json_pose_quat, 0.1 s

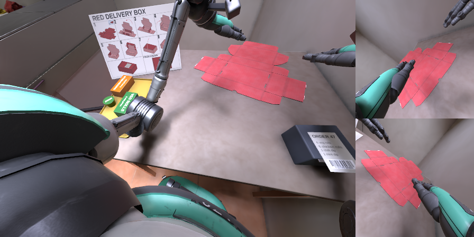R 523 -161 1011, 9 2 -100, 98 17 9, 30, tips 62 100 76, 27 140 102, 5 150 105, -17 141 102, -38 119 90. L 565 126 1017, 8 -4 -100, -90 42 -9, 29, tips 56 -104 74, 27 -143 97, 4 -153 102, -17 -145 98, -40 -123 85. Base. Head 29 49. Camera 133 37 1255, 46 32 -83, 47 -88 -7
{"right": {"position": [0.523, -0.161, 1.011], "rotation": [0.029, 0.641, 0.766, 0.035], "gripper": 0.030, "thumb": [0.062, 0.100, 0.076], "index": [0.027, 0.140, 0.102], "middle": [0.005, 0.150, 0.105], "ring": [-0.017, 0.141, 0.102], "little": [-0.038, 0.119, 0.090]}, "left": {"position": [0.565, 0.126, 1.017], "rotation": [0.022, -0.535, 0.844, -0.038], "gripper": 0.029, "thumb": [0.056, -0.104, 0.074], "index": [0.027, -0.143, 0.097], "middle": [0.004, -0.153, 0.102], "ring": [-0.017, -0.145, 0.098], "little": [-0.040, -0.123, 0.085]}, "base": [0.000, 0.000, 0.000], "head": [0.500, 0.851]}

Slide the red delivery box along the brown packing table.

{"right": {"position": [0.523, -0.161, 1.009], "gripper": 0.028, "thumb": [0.056, 0.104, 0.075], "index": [0.026, 0.142, 0.098], "middle": [0.004, 0.154, 0.102], "ring": [-0.017, 0.145, 0.098], "little": [-0.040, 0.121, 0.087]}, "left": {"position": [0.567, 0.126, 1.015], "thumb": [0.056, -0.104, 0.073], "index": [0.026, -0.143, 0.097], "middle": [0.004, -0.153, 0.103], "ring": [-0.017, -0.145, 0.097]}, "head": [0.498, 0.850]}
